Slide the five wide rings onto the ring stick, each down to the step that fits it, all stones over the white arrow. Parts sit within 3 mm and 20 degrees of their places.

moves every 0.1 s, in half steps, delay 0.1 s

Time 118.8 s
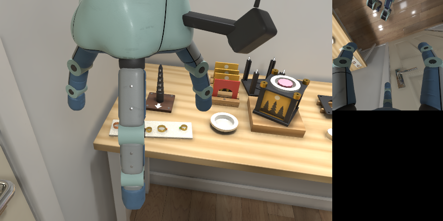C537 R490545301500600500415500447142t500418647i571541647m429541647e573465283

hold
B505500500
B518500500
B534500500
B545500499
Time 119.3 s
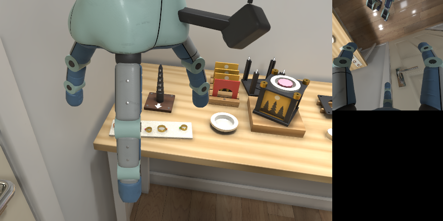C537 R488545304500600500415500447142t500418647i571541647m429541647e571465285

B546500499
B538500500
B522500500
hold
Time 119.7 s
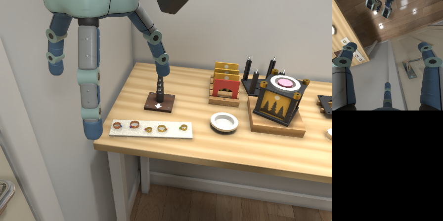C537 R477546322501600499415500447142t500418647i571541647m429541647e561465301

hold
hold
hold
hold
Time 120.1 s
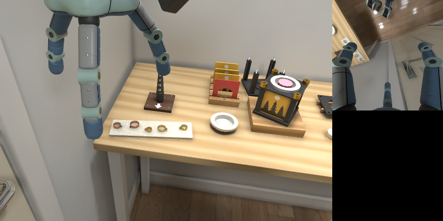C537 R478545321500600500415500447142t500418647i571541647m429541647e561465302

hold
hold
R499510518t500505500i495497500m505497500
R499524543500498500500t500512500i490494500m510494500
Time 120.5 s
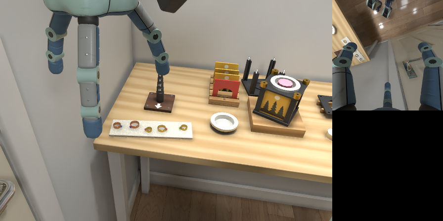C537 R478546321500600500415500447142t500418647i571541647m429541647e561465302

R498540570500496500500i490494500m510494500
R496550588500496500500t500510499i491495499m509495499
R496556594502494501500t500506500i491495500m509495500
R497558598502492501500t500506500i490495500m510495500
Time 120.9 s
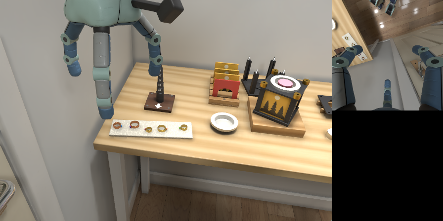C537 R477555337501600499417500445119t500432647i559534647m442534647e554466304

R497558600502494501500t500505500i490494500m510494500
R497556600502494501500t500506500i490494500m510494500
R497556598502492501500t500507500i490494500m510494500
R497556598502492501500t500508500i490494500m510494500
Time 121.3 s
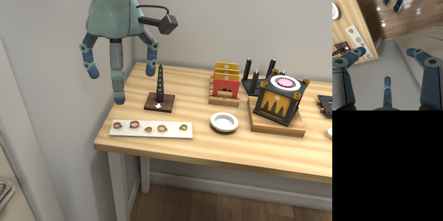C537 R476567358500600499420499440097t500439647i547527647m453527647e543469312

R497558600502494501500t500509500i490494500m510494500
R497560600502494501500t500509500i490494500m510494500
R496564596504494501500t500509500i489494500m511494500
R495568590504492501500t500509500i489494500m511494500
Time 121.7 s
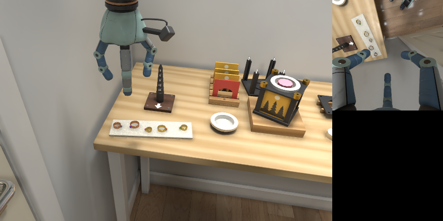C537 R476580380500600499423499437072t500449647i536520647m464520647e533476325

R497574582502492501500t500512500i489494500m511494500
R496582578502494501500t500512500i495497500m505497500
R497592567502494501500t500512500i495497500m505497500
R496598555502494501500t500512500i497498500m503498500
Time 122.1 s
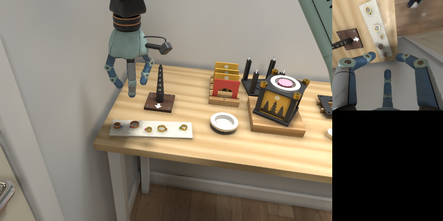C537 R475597397500600499426499433048t500463647i525515647m475515647e525487340

R496602538t500503499i494496498m506496498
R498604524t500513495i481489491m519489491
R499582510t500504499i495497498m505497498
R499552504t500514495i486492493m514492493
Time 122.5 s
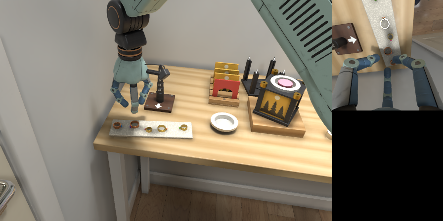C537 R475618404500600499428499431023t500474644i514508643m486508643e519501351

R500526500t500498503i510506505m490506505
R501512498
hold
Rt500498501
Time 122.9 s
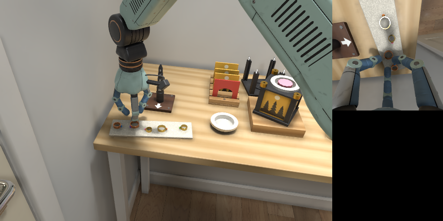C537 R475624404500600500428500431029t500475646i519511646m481511646e517505353

R498500499i502501500m498501500
hold
hold
hold
R502514499
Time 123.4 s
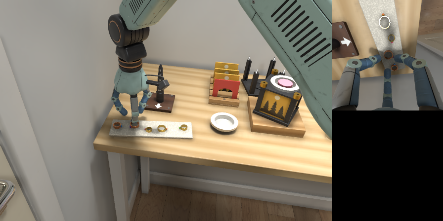C537 R474624404500600500428500431035t500475647i522513646m478513647e517505353

R503530495
R503534495
R502528499
R500522500
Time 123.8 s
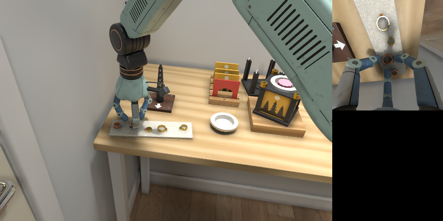C537 R475629403500600500428500431035t500475647i522513646m478513646e516507354

R500514500
R500508500
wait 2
Rt500505500i496498500m504498500
hold
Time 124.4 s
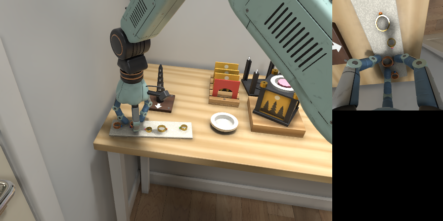C537 R475631404500600500428500431035t500475646i522513646m478513646e516509355

hold
Rt500505500i496498500m504498500
Rt500505500i496498500m504498500
Rt500505500m504498500
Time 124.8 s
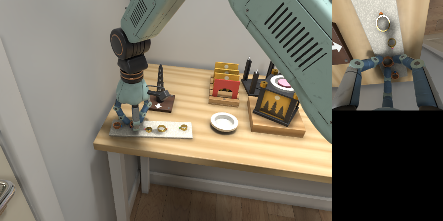C537 R475631404500600500428500431026t500479647i519511646m482511646e516509355

Rt500501499i499499499m501499499
Rt500501499m502499499
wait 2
R500480500m501499499
R500450500500498500500
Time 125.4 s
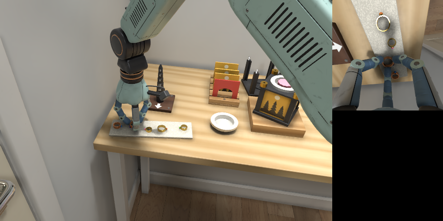C537 R475631404500600500428500431024t500480647i518511646m483510646e516509355

R503414503500488500500
R506388510500476500500i498499500
R513380522500466500500
R523382539501458498500
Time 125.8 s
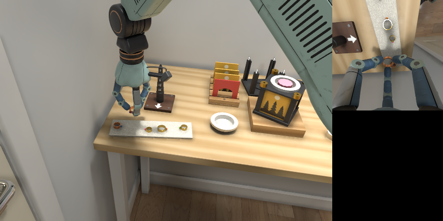C537 R476615405500600500434500425024t500480647i518511646m483510646e520500350

R536398561499454498500
R546422578498454499500
R556452595500454500500
R557478598501458498500
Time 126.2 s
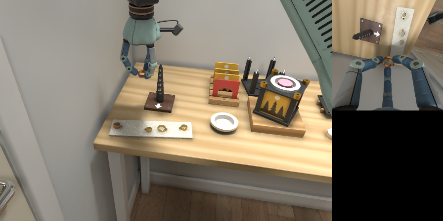C537 R483592417500600500462500407024t500480647i518511647m483510646e527495350

R547492580501470498500
R530500551500484500500
R516500527
R506500510
